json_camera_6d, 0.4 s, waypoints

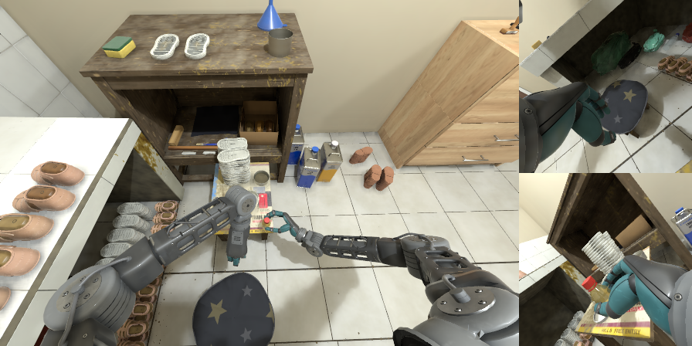R 37 221 807, -99 12 11, -7 -91 42, 32, tips 17 23 125, 20 70 126, 4 69 125, -12 66 121. L -80 269 647, 1 52 85, 11 -85 52, 36, tips 15 -21 124, 23 -72 126, 6 -72 125, -10 -40 66. Base. Camera 1176, 0 -53 -85
{"right": {"position": [0.037, 0.221, 0.807], "rotation": [-0.148, -0.405, -0.902, -0.065, -0.906, 0.418], "gripper": 0.032, "thumb": [0.017, 0.023, 0.125], "index": [0.020, 0.070, 0.126], "middle": [0.004, 0.069, 0.125], "ring": [-0.012, 0.066, 0.121]}, "left": {"position": [-0.080, 0.269, 0.647], "rotation": [-0.994, -0.086, 0.069, 0.110, -0.847, 0.520], "gripper": 0.036, "thumb": [0.015, -0.021, 0.124], "index": [0.023, -0.072, 0.126], "middle": [0.006, -0.072, 0.125], "ring": [-0.010, -0.040, 0.066]}, "base": [0.000, 0.000, 0.000]}

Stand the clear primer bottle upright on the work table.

{"right": {"position": [0.047, 0.159, 0.859], "rotation": [-0.156, -0.401, -0.902, -0.084, -0.905, 0.417], "gripper": 0.017, "thumb": [0.019, 0.057, 0.112], "index": [0.020, 0.050, 0.120], "middle": [0.004, 0.059, 0.121], "ring": [-0.012, 0.064, 0.120]}, "left": {"position": [-0.114, 0.280, 0.630], "rotation": [-0.995, -0.074, 0.072, 0.101, -0.844, 0.527], "gripper": 0.035, "thumb": [0.015, -0.022, 0.125], "index": [0.023, -0.072, 0.125], "middle": [0.006, -0.072, 0.125], "ring": [-0.010, -0.040, 0.066]}, "base": [0.000, 0.000, 0.000]}
